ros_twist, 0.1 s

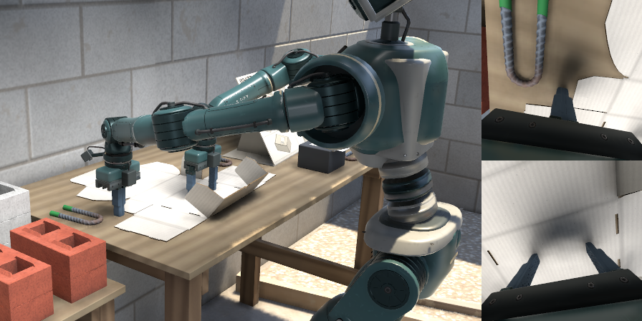R 511 -19 795, 1 0 -100, 0 -100 0, 90. L 593 222 792, 0 0 -100, 1 -100 0, 0. Base. Camera -424 1324 1398, 50 -82 -30, -85 -53 4

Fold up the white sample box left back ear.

right_twist: {linear: {x: 0.000, y: 0.000, z: 0.000}, angular: {x: 0.00, y: 0.00, z: 0.00}}
right_gripper: {position: 0.090}
left_twist: {linear: {x: -0.024, y: -0.030, z: 0.012}, angular: {x: 0.01, y: -0.01, z: 0.12}}
left_gripper: {position: 0.000}
cmd_vel: {linear: {x: 0.000, y: 0.000}, angular: {z: 0.00}}
